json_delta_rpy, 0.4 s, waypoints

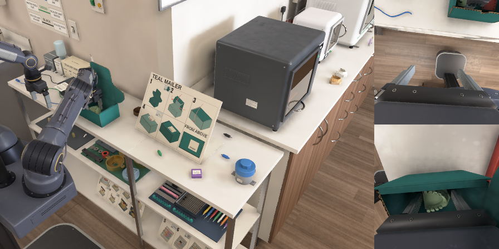R 564 163 876, 0 0 -100, 100 -3 0, 74. L 341 250 1026, 0 0 -100, 0 -100 0, 110. Base. Camera -324 -1126 1937, 63 47 -62, 59 -80 -1

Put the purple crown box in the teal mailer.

{"right": {"position": {"x": -0.8, "y": -2.5, "z": 84.6}, "rotation": {"roll": 0.0, "pitch": 0.0, "yaw": -0.5}, "grip": 0.61}, "left": {"rotation": {"roll": 0.1, "pitch": -0.1, "yaw": 0.0}}, "base": {"forward": 0.2, "left": 0.2, "turn_left": 0.0}}
